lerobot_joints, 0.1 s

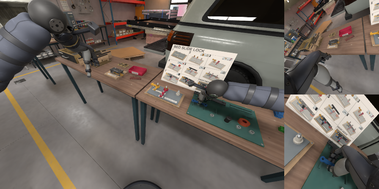R joints 115 69 -124 115 52 -73 91, 533 -393 24, 5 -3 -100, 80 -60 6, 9, tips 15 34 124, 24 58 125, 7 59 125, -10 40 62, -21 39 56. L joints 99 43 -64 98 71 -98 49, 574 203 248, 0 0 -100, -100 0 0, 96, tips 15 12 123, 21 -106 124, 4 -106 125, -13 -107 122, -28 -104 102. Torso joints 622. Base. Camera 135 -5 453, 75 -5 -66, -6 -100 0
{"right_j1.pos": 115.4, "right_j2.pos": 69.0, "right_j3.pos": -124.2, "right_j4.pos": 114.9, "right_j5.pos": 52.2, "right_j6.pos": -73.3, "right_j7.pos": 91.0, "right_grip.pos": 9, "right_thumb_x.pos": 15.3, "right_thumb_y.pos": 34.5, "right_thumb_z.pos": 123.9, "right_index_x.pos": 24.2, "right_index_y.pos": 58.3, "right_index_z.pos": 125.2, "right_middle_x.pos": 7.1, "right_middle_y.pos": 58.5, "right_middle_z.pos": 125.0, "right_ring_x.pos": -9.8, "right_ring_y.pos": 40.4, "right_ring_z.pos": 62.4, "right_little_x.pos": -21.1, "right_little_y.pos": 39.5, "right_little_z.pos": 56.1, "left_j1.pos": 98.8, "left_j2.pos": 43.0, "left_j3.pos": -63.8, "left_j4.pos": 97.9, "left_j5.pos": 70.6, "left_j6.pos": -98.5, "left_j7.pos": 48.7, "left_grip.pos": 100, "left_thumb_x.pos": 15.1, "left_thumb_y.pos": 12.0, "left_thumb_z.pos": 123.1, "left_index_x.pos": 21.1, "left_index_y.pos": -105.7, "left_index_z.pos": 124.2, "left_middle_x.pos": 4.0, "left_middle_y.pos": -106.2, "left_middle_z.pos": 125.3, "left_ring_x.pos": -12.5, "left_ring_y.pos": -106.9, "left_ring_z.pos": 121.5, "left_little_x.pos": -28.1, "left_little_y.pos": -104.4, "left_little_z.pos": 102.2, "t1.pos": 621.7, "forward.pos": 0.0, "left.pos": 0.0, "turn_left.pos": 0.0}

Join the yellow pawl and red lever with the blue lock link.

{"right_j1.pos": 117.6, "right_j2.pos": 68.7, "right_j3.pos": -122.1, "right_j4.pos": 114.8, "right_j5.pos": 55.3, "right_j6.pos": -75.9, "right_j7.pos": 88.8, "right_grip.pos": 0, "right_thumb_x.pos": 17.0, "right_thumb_y.pos": 51.0, "right_thumb_z.pos": 117.9, "right_index_x.pos": 21.9, "right_index_y.pos": 49.5, "right_index_z.pos": 122.4, "right_middle_x.pos": 6.3, "right_middle_y.pos": 50.7, "right_middle_z.pos": 121.2, "right_ring_x.pos": -9.8, "right_ring_y.pos": 40.5, "right_ring_z.pos": 59.6, "right_little_x.pos": -20.4, "right_little_y.pos": 40.5, "right_little_z.pos": 54.7, "left_j1.pos": 98.8, "left_j2.pos": 43.1, "left_j3.pos": -63.8, "left_j4.pos": 97.9, "left_j5.pos": 70.6, "left_j6.pos": -98.4, "left_j7.pos": 48.7, "left_grip.pos": 100, "left_thumb_x.pos": 15.1, "left_thumb_y.pos": 12.0, "left_thumb_z.pos": 123.1, "left_index_x.pos": 21.1, "left_index_y.pos": -105.7, "left_index_z.pos": 124.2, "left_middle_x.pos": 4.0, "left_middle_y.pos": -106.2, "left_middle_z.pos": 125.3, "left_ring_x.pos": -12.5, "left_ring_y.pos": -106.9, "left_ring_z.pos": 121.5, "left_little_x.pos": -28.1, "left_little_y.pos": -104.4, "left_little_z.pos": 102.2, "t1.pos": 621.8, "forward.pos": -0.3, "left.pos": 0.0, "turn_left.pos": 0.0}
